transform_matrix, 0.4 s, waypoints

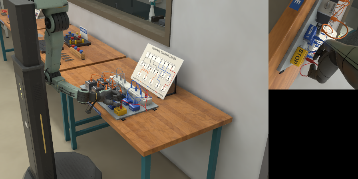R 360 -261 84, 71 -64 -30, 66 75 -5, 6, tips 22 38 129, 24 75 131, 8 52 90, -13 48 80. Base. Camera -574 -1835 1078, 49 75 -44, 84 -54 1
matrix: -0.255 0.660 0.707 0.360 0.159 0.750 -0.642 -0.261 -0.954 -0.051 -0.296 0.084; gripper: 0.006; thumb: 0.022 0.038 0.129; index: 0.024 0.075 0.131; middle: 0.008 0.052 0.090; ring: -0.013 0.048 0.080
base: 0.000 0.000 0.000

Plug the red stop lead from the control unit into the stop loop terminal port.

matrix: -0.254 0.659 0.708 0.360 0.159 0.750 -0.642 -0.261 -0.954 -0.051 -0.296 0.086; gripper: 0.001; thumb: 0.022 0.042 0.129; index: 0.025 0.070 0.131; middle: 0.008 0.052 0.089; ring: -0.013 0.049 0.079
